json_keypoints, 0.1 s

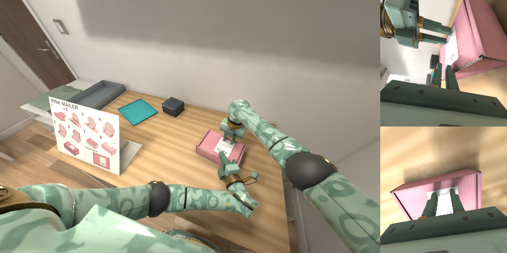R 585 -44 81, 1 0 -100, -25 -97 0, 30. L 480 -22 87, 88 43 -21, -19 -9 -98, 10. Base. Head 18 47. Camera 142 25 616, 65 21 -73, 31 -95 0
{"right": {"points": [584.0, -43.8, 201.3, 591.1, -19.9, 81.3, 578.4, -68.3, 81.4]}, "left": {"points": [374.7, -73.5, 112.1, 477.4, -23.8, 72.2, 483.1, -21.0, 101.6]}, "base": [0.0, 0.0, 0.000], "head": [0.311, 0.818]}

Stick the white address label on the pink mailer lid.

{"right": {"points": [568.3, -40.7, 207.2, 575.2, -16.6, 87.2, 562.6, -65.0, 87.2]}, "left": {"points": [365.4, -40.9, 114.9, 473.6, -4.6, 75.0, 479.6, -2.6, 104.4]}, "head": [0.308, 0.819]}
